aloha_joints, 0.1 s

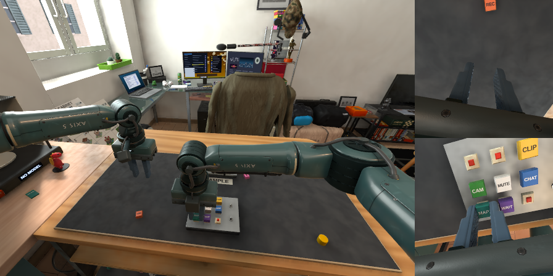R joints 85 8 -95 92 -95 84 89, 407 44 50, 0 0 -100, -7 -100 0, 18. L joints 99 42 -104 89 -83 83 -138, 511 226 107, 0 0 -100, 6 100 0, 30. Torso joints 363. Base. Camera 117 3 492, 85 3 -53, 3 -100 0
[1.727, 0.741, -1.810, 1.555, -1.450, 1.445, -2.411, 0.27, 1.483, 0.137, -1.660, 1.604, -1.664, 1.471, 1.546, 0.16, 0.363, 0.000, 0.000, 0.000]

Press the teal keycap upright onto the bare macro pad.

[1.725, 0.739, -1.810, 1.547, -1.448, 1.445, -2.417, 0.27, 1.463, 0.132, -1.676, 1.589, -1.679, 1.454, 1.539, 0.00, 0.362, 0.000, 0.000, 0.000]
